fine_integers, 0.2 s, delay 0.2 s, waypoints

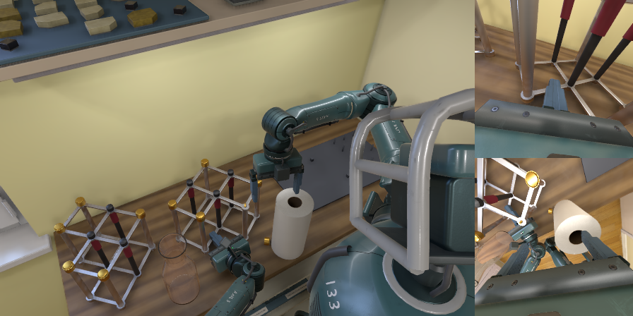R 340 -226 242, -8 9 -99, -70 -72 -1, 103. L 494 -144 26, 88 -39 -29, -40 -92 0, 0. Base. Camera 123 308 906, 38 -62 -69, -85 -52 -1
33951,-22571,24244,-28590,11634,1602,10312,49429,-14372,2595,22894,-4780,16998,0,0,0,0

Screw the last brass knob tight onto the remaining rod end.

29882,-24386,24130,-30862,3438,2912,10962,49358,-14163,1715,23169,-4818,16731,0,17,54,5
